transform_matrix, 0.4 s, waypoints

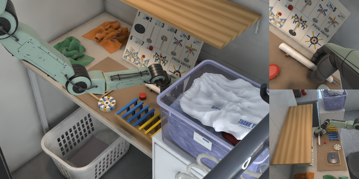R 739 19 38, 0 0 -100, 93 37 0, 40, tips 20 26 148, 31 85 150, 8 86 149, -14 48 80. Camera 22 -1264 1437, 28 68 -68, 91 -41 -3
matrix: -0.367 0.930 0.001 0.739 0.930 0.367 0.001 0.019 0.000 0.001 -1.000 0.038; gripper: 0.040; thumb: 0.020 0.026 0.148; index: 0.031 0.085 0.150; middle: 0.008 0.086 0.149; ring: -0.014 0.048 0.080

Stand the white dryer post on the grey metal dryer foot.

matrix: -0.367 0.930 0.001 0.738 0.930 0.367 0.000 0.020 0.000 0.001 -1.000 0.035; gripper: 0.029; thumb: 0.020 0.031 0.148; index: 0.031 0.077 0.150; middle: 0.008 0.080 0.149; ring: -0.014 0.049 0.080
